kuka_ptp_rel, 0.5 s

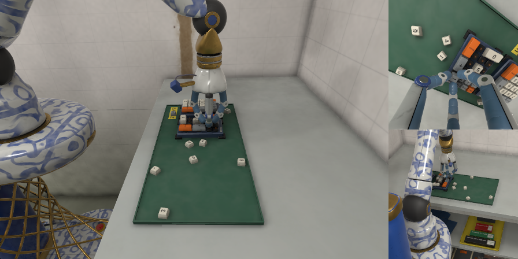R joints -1 38 5 90 -4 52 -81, 570 38 59, 0 -1 -100, 2 100 -1, 15, tips 0 -13 147, 15 9 147, -15 9 146. Torso joints 498. Base. Camera 554 -497 372, -4 84 -54, 100 3 -3

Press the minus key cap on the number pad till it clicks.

GRIP(24.6)
SET_thumb({thumb_x 0.0, thumb_y -6.7, thumb_z -0.1})
SET_index({index_x 2.1, index_y 1.6, index_z 0.1})
SET_middle({middle_x -3.6, middle_y 1.9, middle_z 0.3})
